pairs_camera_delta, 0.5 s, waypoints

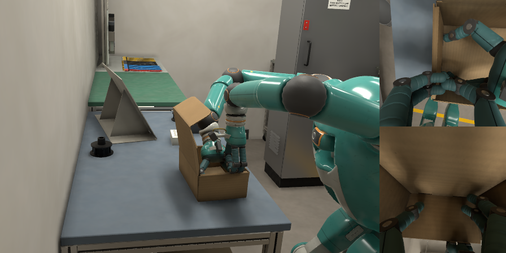R 95 183 1181, 15 86 -49, 93 5 37, 76, tips 0 -45 145, 12 54 146, -12 44 146. L 131 137 1167, -2 97 23, -28 -22 93, 0, tips 0 6 128, 12 -2 128, -12 -2 128. Base. Camera 566, 5 -95 -31

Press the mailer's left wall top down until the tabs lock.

R: position x=+2 y=+2 z=-6 rotation rx=-0.2 ry=+0.3 rz=+0.1 grip=-21 thumb thumb_x=+0 thumb_y=+0 thumb_z=+0 index index_x=+0 index_y=-11 index_z=+0 middle middle_x=+0 middle_y=+0 middle_z=+0 | L: position x=+0 y=+9 z=+2 rotation rx=+0.2 ry=+0.1 rz=-0.3 thumb thumb_x=+0 thumb_y=-1 thumb_z=+0 index index_x=+0 index_y=+0 index_z=+2 middle middle_x=+0 middle_y=+0 middle_z=+2 | base forward=+0 left=+0 turn_left=+0.0
